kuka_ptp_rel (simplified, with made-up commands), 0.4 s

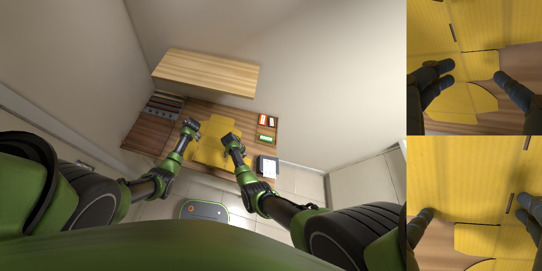R joints -18 12 61 -38 -87 -66, 492 -153 18, 0 1 -100, -2 100 1, 106, tips 0 -62 145, 12 61 146, -12 61 146. L joints -12 11 73 -29 -69 -92, 571 141 75, 10 -23 -97, 43 89 -17, 49, tips 0 34 145, 12 -32 146, -12 -33 146. Torso joints 843. Base. Head 8 61. Camera 94 10 981, 48 7 -87, 14 -99 0

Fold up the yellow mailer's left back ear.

R: GRIP(103.8)
L: PTP_REL {A1 0.86, A2 6.54, A3 -15.26, A4 -0.02, A5 3.93, A6 12.68}
L: GRIP(49.2)
